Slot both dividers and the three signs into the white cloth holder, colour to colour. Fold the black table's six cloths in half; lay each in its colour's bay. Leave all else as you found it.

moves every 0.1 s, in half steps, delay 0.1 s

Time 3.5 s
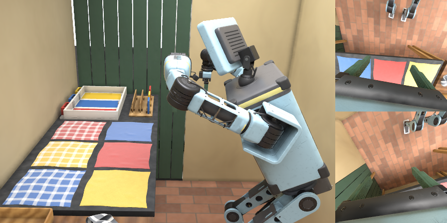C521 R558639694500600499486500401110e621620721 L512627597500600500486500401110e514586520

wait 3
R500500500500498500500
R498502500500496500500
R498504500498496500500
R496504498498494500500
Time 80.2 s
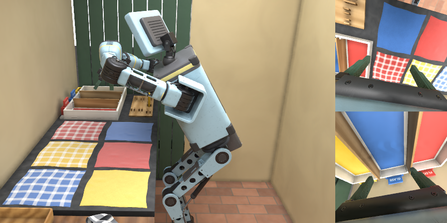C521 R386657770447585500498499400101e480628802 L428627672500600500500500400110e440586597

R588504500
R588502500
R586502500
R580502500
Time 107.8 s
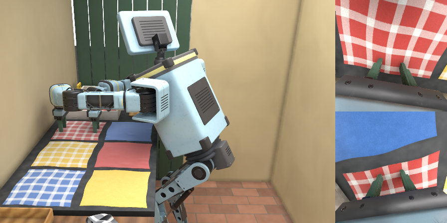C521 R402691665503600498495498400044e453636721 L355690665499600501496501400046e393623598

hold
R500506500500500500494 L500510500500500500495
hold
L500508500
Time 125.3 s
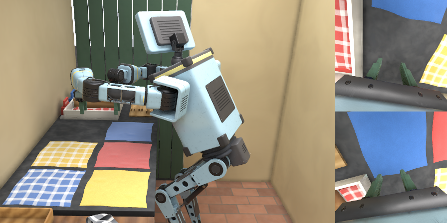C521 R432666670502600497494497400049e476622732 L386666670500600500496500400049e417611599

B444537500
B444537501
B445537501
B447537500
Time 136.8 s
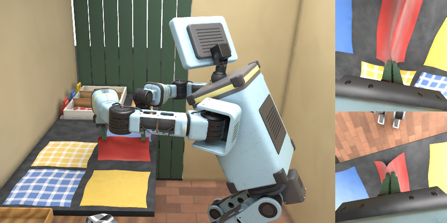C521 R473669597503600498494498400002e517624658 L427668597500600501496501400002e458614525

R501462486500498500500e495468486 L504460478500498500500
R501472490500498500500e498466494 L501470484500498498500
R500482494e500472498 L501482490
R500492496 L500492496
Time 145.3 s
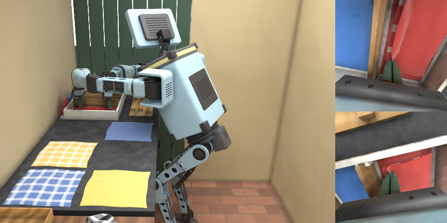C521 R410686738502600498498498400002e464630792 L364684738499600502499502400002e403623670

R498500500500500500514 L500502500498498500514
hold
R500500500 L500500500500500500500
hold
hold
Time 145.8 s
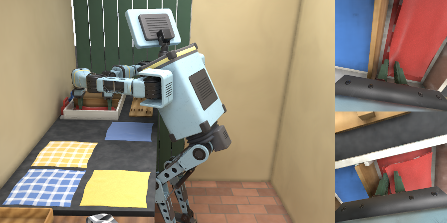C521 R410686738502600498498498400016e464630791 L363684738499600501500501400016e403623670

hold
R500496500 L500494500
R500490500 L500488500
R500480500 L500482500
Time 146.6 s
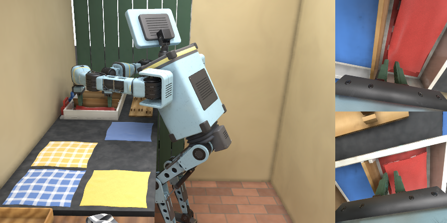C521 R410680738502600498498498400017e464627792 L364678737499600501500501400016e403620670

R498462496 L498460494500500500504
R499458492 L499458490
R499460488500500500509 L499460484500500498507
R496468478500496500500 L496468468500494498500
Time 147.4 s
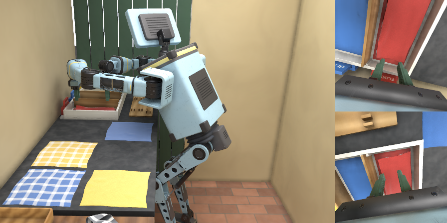C521 R408667729502600497506497400040e460620785 L362665724499600502507502400041e400613657

R489498457500486500505 L491500433498486498505
R491498461500486500500 L490498441500488500500
R492498467498488500500 L494500447500488500500
R496500476498492500500 L497500462
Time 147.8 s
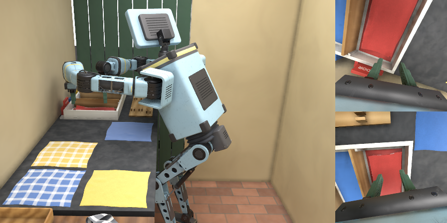C521 R406667720503600497517497401046e457619777 L360665711499600501518501402046e398613644

R497500484500496500500 L496500476498496500500
hold
R500500500500500500503 L500500498500498500503
R500500502
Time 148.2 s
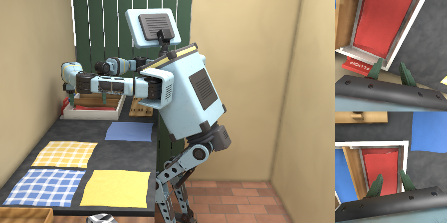C521 R405667717503600497519497402046e456619773 L359665706500600501521501402046e398613639

hold
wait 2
B498501499
B491504497
L500500498 B482507493
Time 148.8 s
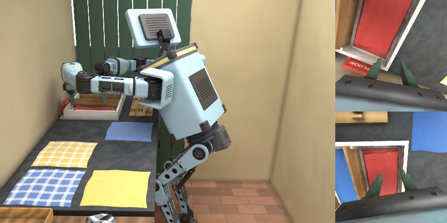C521 R405667717503600497519496402049e457619773 L360666706500600501521501402049e398613638

B473511489
B464515486
B457518483
B451520480
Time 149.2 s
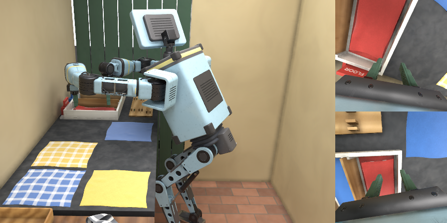C521 R414667712503600497516496401049e467619766 L368666702500600501518501402049e404613633

B446522478
B441524477
B439526476
B438527475
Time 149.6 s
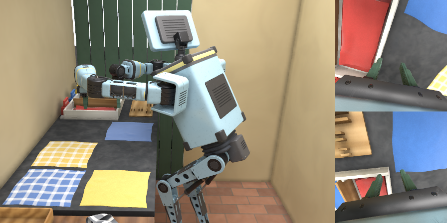C521 R432667700503600496510496401049e489619751 L385666693500600501512501401049e417613622

B438527475
B439525476
B442524478
B447522479
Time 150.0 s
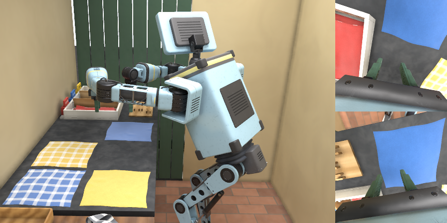C521 R452667684503600496502496400049e512619730 L405666681500600501504501400049e431613607

B453520481
B460517484
R498502502 B467513487
B475510490
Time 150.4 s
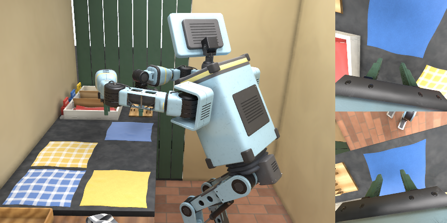C521 R467667670502600496496497400049e529619713 L420665670500600501498501400049e441613595

B484506493
B493503497
hold
hold
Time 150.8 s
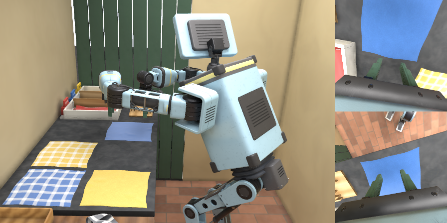C521 R472667665502600496494497400049e535619707 L425665666500600501496501400049e445613591

hold
hold
R502508498 L502508500
R502520500 L502522500
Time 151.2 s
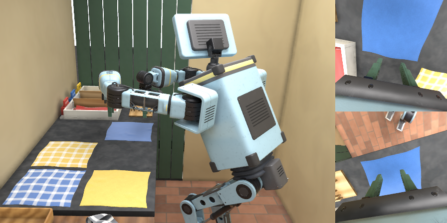C521 R472667666502600496494496400049e535619707 L424666666500600501496501400049e445613591

R504536500 L504536500
R504544500500500502500 L504544500
R506548498 L506550500
R506548500 L506550500
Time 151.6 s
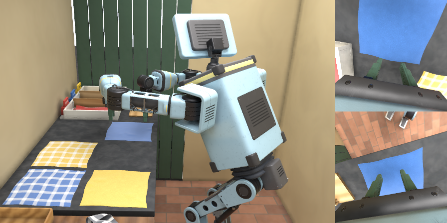C521 R472674665502600496494496400049e536623708 L425673666500600501496501400049e445617591

R506548498 L504548500
R504544500 L504544500
R504534500 L504536500
R502524500 L502524502
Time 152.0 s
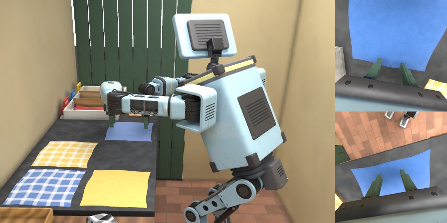C521 R474684665502600497494497400049e537629708 L426683666500600501496501400049e445622591

R500518500 L500518500
R500516500500498502500 L500516500
R500510500 L498512500
R500506500500500500500 L500508500
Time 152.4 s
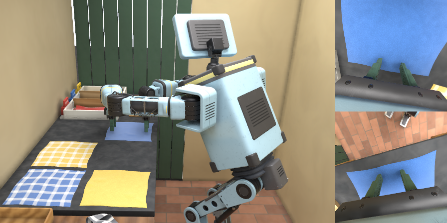C521 R474689665501600497495497400049e537632709 L427688667500600501496501400049e445624591

R500504500
hold
hold
hold
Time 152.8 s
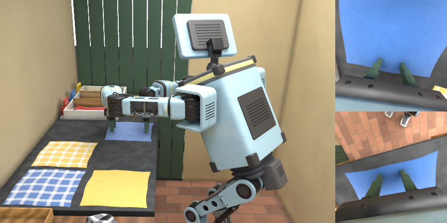C521 R474690665501600497495497400049e537633708 L427689667500600501496501400049e445625591

R500504500 L500504500
R498510502 L500510498
R498512502 L500514496
R500508502 L500510498
R500508502498500500497 L500510498500498500497
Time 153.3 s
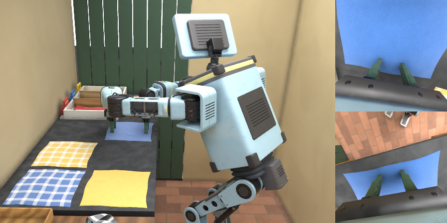C521 R474691666501600497494497400049e537633708 L427690666500600501496501400049e445625591

hold
L500510500500500500500
L500508500
R500506498
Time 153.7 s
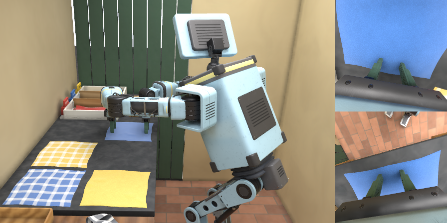C521 R474691666501600497494497400046e538633708 L427690666499600501497501400046e445625591

hold
L500508500500500500503
R500506498498500500503
hold
hold
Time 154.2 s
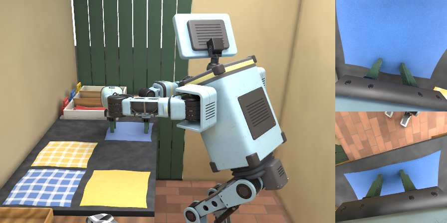C521 R474691666501600497495497400049e537633708 L427690666499600501497501400049e445625591

R500506502500500500497
hold
hold
hold
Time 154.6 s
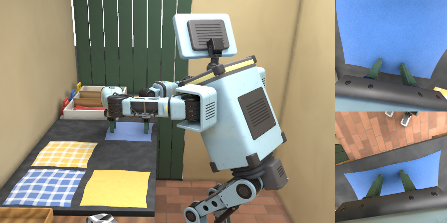C521 R474691666501600497495497400047e537633708 L427690666499600501497501400049e445625591

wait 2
R500506498500500500500
hold
R500506500500500500496 L500508498498500498494
hold
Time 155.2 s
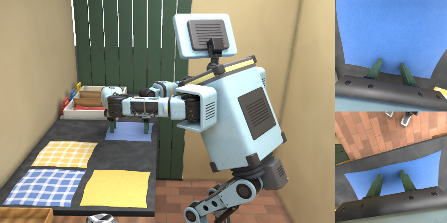C521 R474691666501600498495498400047e537633708 L427690666499600501497501400049e445625591

hold
L500508498500500500500
R500506500498500500495 L500508498500500500495
hold
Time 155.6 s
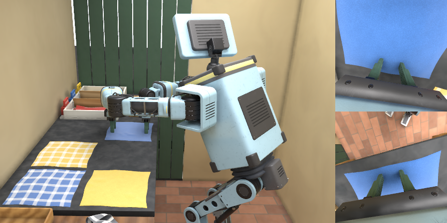C521 R474691666501600498495498400039e537633708 L427690666499600501497501400039e445625591

hold
hold
R500506498500500500495 L500508500500500500494
hold
hold
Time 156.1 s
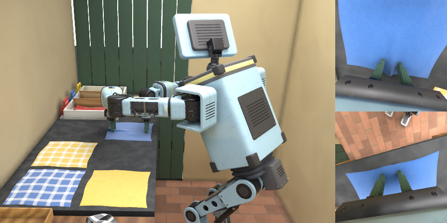C521 R474691666501600498495498400035e538633708 L427690666499600501497501400034e445625591

hold
R500506500498500498495 L500508500500500498495
hold
R498506498500500500500
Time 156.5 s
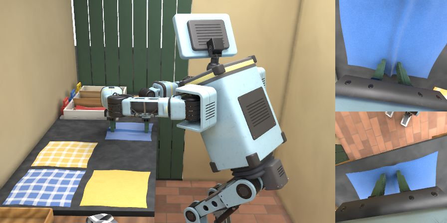C521 R474691666501600497495497400030e537633708 L427690666500600501497501400030e445625591

hold
R500506500500500500495 L500506500500500500495
L500508500
R500506500
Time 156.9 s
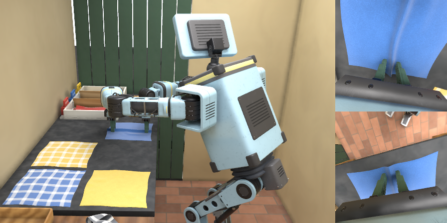C521 R474691666501600498495498400025e537633708 L427690666499600501497501400026e445625591

hold
R500506500498500500495 L500508500498500500495
hold
hold
hold
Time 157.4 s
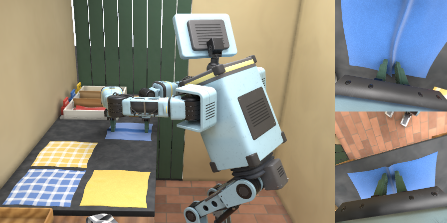C521 R474691666501600497495497400021e537633708 L427690666499600500497500400021e445625591

R500508498500500500495 L500508500500500500495
hold
R500506498
hold
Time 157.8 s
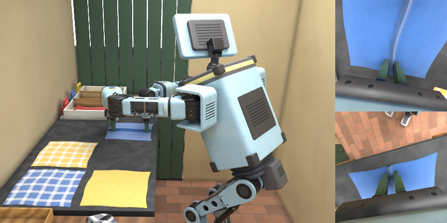C521 R474691666501600498495498400017e537633708 L427690666499600501497500400017e445625591

R500506498500500500492 L500508500500500498492
R500506498500500500492 L500508500500500498492
R500506500500500500495 L498508498500500500495
hold
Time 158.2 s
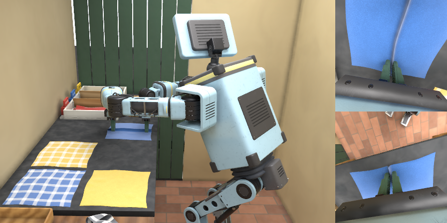C521 R474691666501600498495498400003e537633708 L427690666499600501497501400003e445625591

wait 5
R500508500
hold
hold
R500502502 L500502500
R500496502 L500496500
R500484502 L498484498
R500474502498500500500 L500472498500502498500
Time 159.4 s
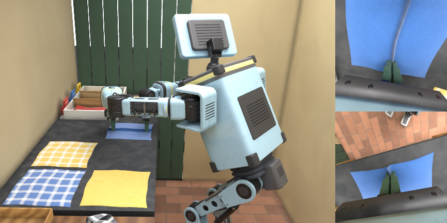C521 R474691666501600498495498400002e537633708 L427690666499600501497501400002e445625591

R500470500 L500470500
R500470500 L500470502
R498468502500502498500 L500468500
R500466502 L500466498
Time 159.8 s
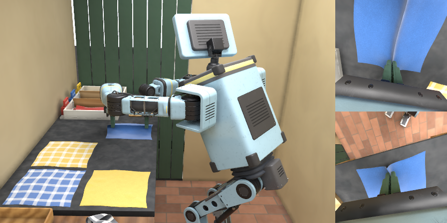C521 R474685666501600497495497400002e537631709 L427684666500600501496501400002e445622590

R500460500 L500460500
R498454502 L502452500
R498452502 L502450500
R498452502e500468502 L500450498
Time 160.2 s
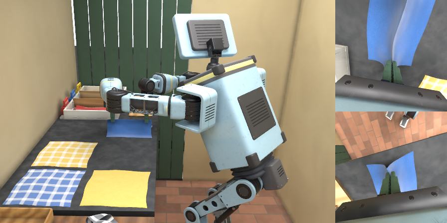C521 R473676667502600497494497400002e537626709 L427675666500600501496501400002e445618590

R496452500 L496452496
R492452495500498502500 L493452491500500502500
R479454486499498510500 L481454481499498508500
R467456478501498516500 L470458472501496514500
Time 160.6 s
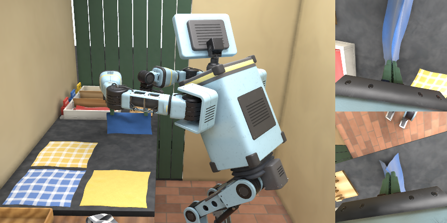C521 R472665666501600496495496400002e536620708 L426664665499600501496501400002e445614589

R466464474501496518500 L466464468501496514500
R469470478501496516500 L470470472501496512500
R479478484499498510500 L479478481499498510500
R487486491500500506500 L485486487499498508500
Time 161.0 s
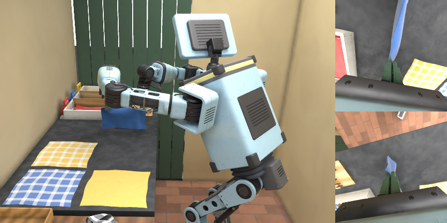C521 R465657662489599497497497400002e534615705 L420656658490599502499502400002e444610583

R492492495500500504500 L492494495
hold
L500500500
hold
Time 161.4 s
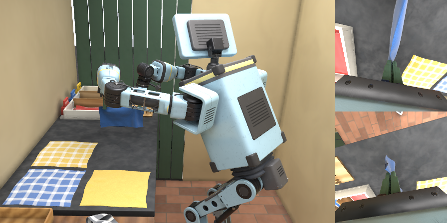C521 R463655660486599497497496400002e534614703 L418654657486599501500501400002e444609581

hold
hold
hold
hold
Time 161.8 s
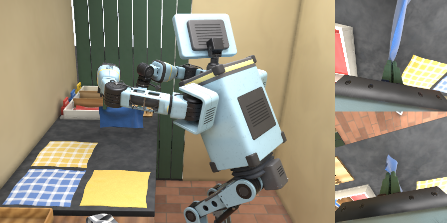C521 R463655660486599497497496400002e534614703 L418654657486599501499501400002e444609581

hold
hold
hold
hold
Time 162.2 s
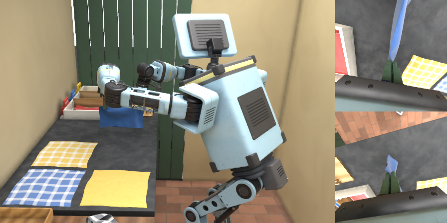C521 R464655660486599497497496400002e534614703 L418654657486599501500501400002e444609581

hold
hold
hold
hold
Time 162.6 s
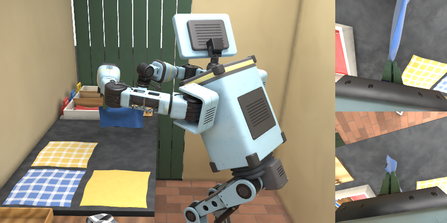C521 R464655660486599497497496400002e534614703 L418654657486599501500501400002e444609581

hold
hold
hold
hold
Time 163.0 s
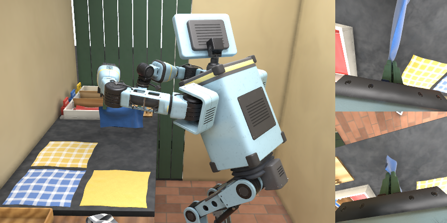C521 R464655660486599497497496400002e534614703 L418654657486599501500501400002e444609581

hold
hold
hold
hold
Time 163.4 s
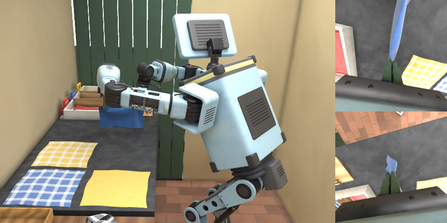C521 R464655660486599497497496400002e534614703 L418654657486599501500501400002e444609581

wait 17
B501500500
B507501500
B518502500
B531503500
B542504500
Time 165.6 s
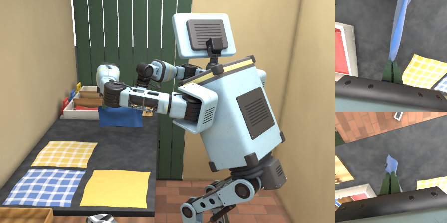C521 R461654662486599497497497400002e531614705 L416653658486599502499502400002e441609583

B551505500
B558506500
B562507500
B563507501
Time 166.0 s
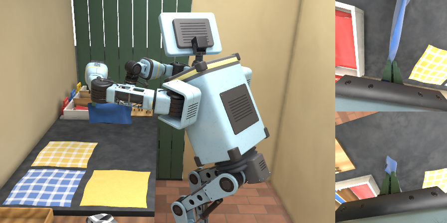C521 R443655675486599497497496400002e513614718 L398653671486599501500501400002e424609596

B561506501
B556506500
B548505500
B539504500
